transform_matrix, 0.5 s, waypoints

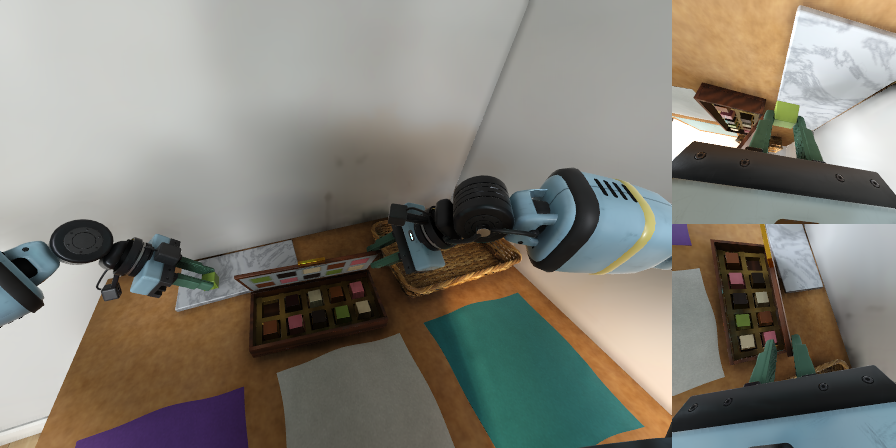R 502 -119 149, 30 55 -78, 90 10 42, 22. L 537 242 76, 13 -64 -76, 98 21 0, 28. Base. Head -6 43. Camera 201 -8 525, 73 -7 -68, -10 -99 0
right matrix: -0.309 0.902 0.300 0.502 0.829 0.101 0.550 -0.119 0.466 0.419 -0.779 0.149; gripper: 0.022
left matrix: -0.156 0.979 0.135 0.537 0.743 0.206 -0.637 0.242 -0.651 0.000 -0.759 0.076; gripper: 0.028
base: 0.000 0.000 0.000
head: -0.101 0.749

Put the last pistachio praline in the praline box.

right matrix: -0.309 0.902 0.300 0.502 0.829 0.101 0.550 -0.119 0.465 0.419 -0.780 0.149
left matrix: -0.546 0.693 0.471 0.494 0.530 0.721 -0.446 0.247 -0.649 0.007 -0.761 0.078; gripper: 0.027
head: -0.103 0.748
